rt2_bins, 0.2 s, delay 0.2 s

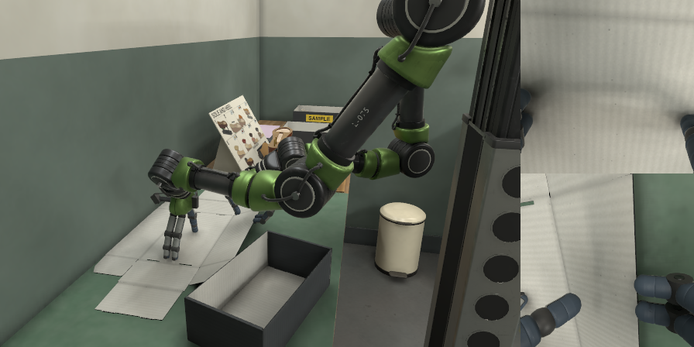R 464 -96 42, 27 0 -96, -96 0 -27, 41, tips 0 -29 129, 12 29 130, -12 29 130. L 607 20 16, 4 1 -100, -3 -100 -1, 126, tips 0 75 146, 12 -74 147, -12 -74 147. Base. Camera 186 905 552, 22 -91 -34, -97 -23 0

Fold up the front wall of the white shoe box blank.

0 137 128 138 128 128 128 199 128 128 128 128 128 128 128 128 128 128 128 128 128 128 128 19 128 128 128 128 128 128 128 128 128 128 128 128
